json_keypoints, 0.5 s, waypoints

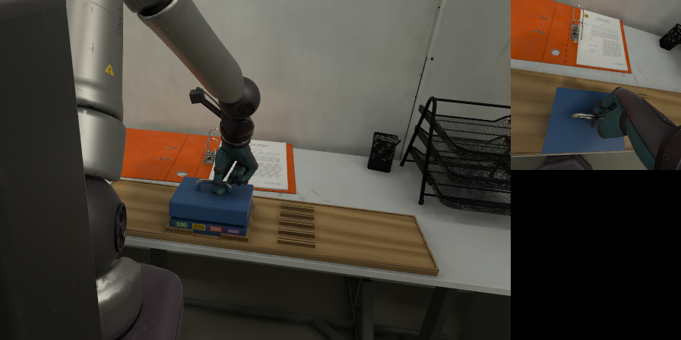R 522 -133 96, -18 36 -92, 81 -47 -34, 0, tips 15 45 122, 24 49 125, 5 46 123, -10 43 56, -22 42 51. Base. Camera -276 -153 538, 90 -7 -44, -3 -100 8
{"arm": {"points": [543.1, -176.0, 205.8, 513.7, -128.4, 99.2, 530.0, -137.8, 92.4], "thumb": [15.1, 45.1, 122.2], "index": [24.1, 49.4, 125.2], "middle": [5.4, 46.2, 123.4], "ring": [-10.4, 43.3, 55.6], "little": [-21.9, 41.8, 51.1]}, "base": [0.0, 0.0, 0.000]}

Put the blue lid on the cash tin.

{"arm": {"points": [538.1, -171.4, 198.2, 512.4, -127.5, 89.1, 528.9, -137.2, 83.1], "thumb": [21.3, 78.1, 102.2], "index": [17.4, 30.1, 115.0], "middle": [4.8, 35.3, 116.5], "ring": [-10.6, 43.7, 55.3], "little": [-21.2, 41.0, 51.9]}}
